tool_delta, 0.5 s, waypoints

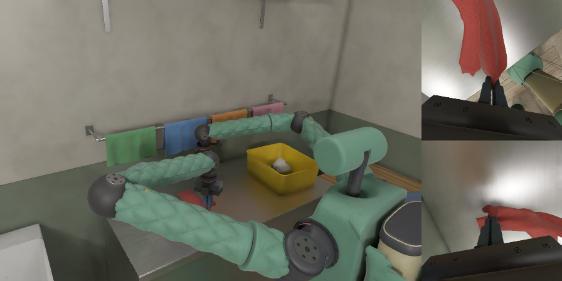R -11 792 1437, 5 100 3, 55 0 -84, 2. L 9 791 1124, 1 100 0, 94 -1 -33, 5. Base. Camera 948, 1 40 92, 100 -3 0

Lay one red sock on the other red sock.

R445472594500501501498 L473444591460498506502 B500500500
